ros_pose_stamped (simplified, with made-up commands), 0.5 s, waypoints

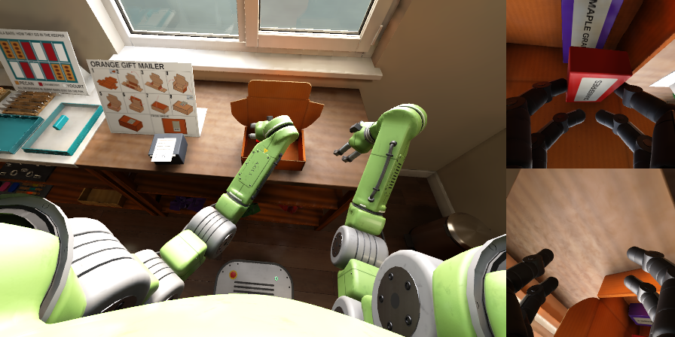R 556 -301 151, 47 1 -88, -74 56 -38, 80, tips 18 -48 146, 18 48 147, -18 48 146, -18 -48 147. L 619 6 128, 68 19 -71, -19 98 8, 46, tips 18 30 147, 18 -32 147, -18 -13 142, -18 14 142. Base. Head 4 59. Camera 101 4 699, 51 4 -86, 8 -100 0
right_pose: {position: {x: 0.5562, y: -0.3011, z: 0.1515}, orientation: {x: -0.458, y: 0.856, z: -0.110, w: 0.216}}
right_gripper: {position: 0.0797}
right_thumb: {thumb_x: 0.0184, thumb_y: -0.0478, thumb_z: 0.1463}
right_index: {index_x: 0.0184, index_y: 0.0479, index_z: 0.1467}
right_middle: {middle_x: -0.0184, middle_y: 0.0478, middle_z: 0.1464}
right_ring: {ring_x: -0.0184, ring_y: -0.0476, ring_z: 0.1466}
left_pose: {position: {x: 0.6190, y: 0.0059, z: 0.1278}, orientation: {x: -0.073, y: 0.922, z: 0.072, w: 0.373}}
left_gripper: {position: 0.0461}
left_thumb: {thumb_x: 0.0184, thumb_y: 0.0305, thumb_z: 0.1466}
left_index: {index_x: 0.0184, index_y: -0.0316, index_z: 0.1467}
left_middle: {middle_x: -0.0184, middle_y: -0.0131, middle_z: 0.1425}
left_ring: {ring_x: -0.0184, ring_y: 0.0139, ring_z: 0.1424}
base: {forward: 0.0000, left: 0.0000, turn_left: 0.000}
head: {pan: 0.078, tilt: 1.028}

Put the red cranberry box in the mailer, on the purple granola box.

right_pose: {position: {x: 0.5563, y: -0.3004, z: 0.1516}, orientation: {x: -0.458, y: 0.856, z: -0.110, w: 0.216}}
right_gripper: {position: 0.0798}
right_thumb: {thumb_x: 0.0184, thumb_y: -0.0487, thumb_z: 0.1462}
right_index: {index_x: 0.0184, index_y: 0.0483, index_z: 0.1467}
right_middle: {middle_x: -0.0184, middle_y: 0.0483, middle_z: 0.1464}
right_ring: {ring_x: -0.0184, ring_y: -0.0479, ring_z: 0.1466}
left_pose: {position: {x: 0.6244, y: 0.0049, z: 0.0974}, orientation: {x: -0.073, y: 0.922, z: 0.072, w: 0.372}}
left_gripper: {position: 0.0311}
left_thumb: {thumb_x: 0.0184, thumb_y: 0.0182, thumb_z: 0.1435}
left_index: {index_x: 0.0184, index_y: -0.0126, index_z: 0.1417}
left_middle: {middle_x: -0.0184, middle_y: -0.0136, middle_z: 0.1424}
left_ring: {ring_x: -0.0184, ring_y: 0.0143, ring_z: 0.1423}
base: {forward: 0.0003, left: 0.0000, turn_left: 0.000}
head: {pan: 0.078, tilt: 1.026}
